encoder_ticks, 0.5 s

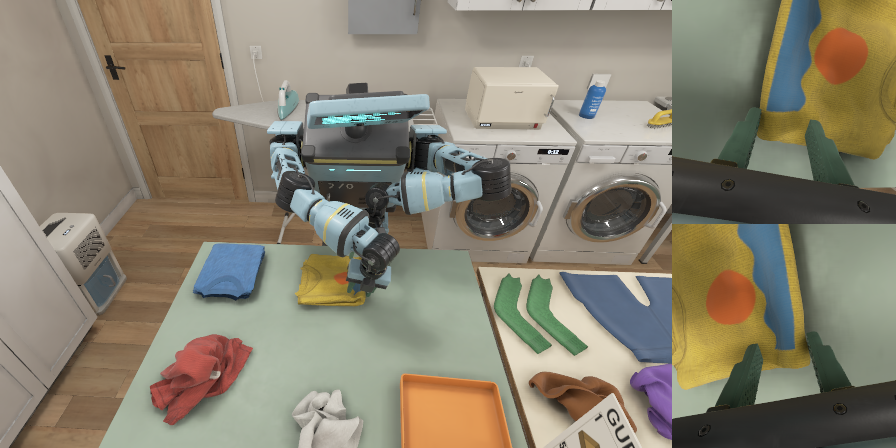R joints 131 -10 -109 49 114 -100 -122, 541 23 42, -23 -23 -94, 1 97 -24, 45. L joints 139 26 -105 129 79 -64 108, 405 25 45, 25 -23 -94, -1 -97 24, 45. Torso joints 344. Base. Camera 1276 10 869, -78 -5 -62, -6 100 -1
3535,1931,805,2603,3350,914,659,45,3624,2341,848,3515,2945,1315,3273,45,344,0,0,2048

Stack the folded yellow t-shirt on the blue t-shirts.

3551,1990,831,2650,3368,938,733,45,3649,2359,866,3516,3020,1302,3138,45,344,0,0,2048
